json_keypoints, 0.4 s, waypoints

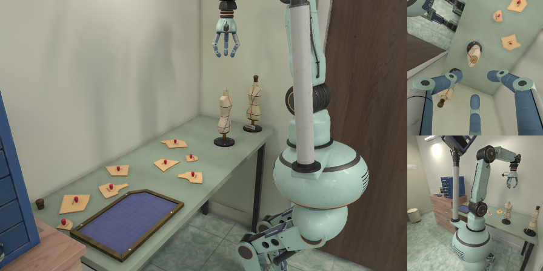R 381 -123 443, 0 0 -100, 100 -2 0, 49, tips 0 -32 147, 28 16 147, -28 16 147. Base. Camera -316 1087 631, 52 -76 -39, -83 -56 0
{"arm": {"points": [381.4, -123.8, 563.4, 346.8, -122.7, 443.5, 415.4, -124.0, 443.3], "thumb": [0.0, -32.2, 146.6], "index": [27.7, 16.1, 146.8], "middle": [-28.2, 16.4, 146.6]}, "base": [0.0, 0.0, 0.000]}

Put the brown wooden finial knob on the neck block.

{"arm": {"points": [380.4, -122.2, 563.8, 346.6, -121.8, 443.6, 415.6, -123.1, 444.0], "index": [28.6, 16.5, 146.4], "middle": [-29.0, 16.6, 146.5]}, "base": [-1.7, 37.4, 0.000]}
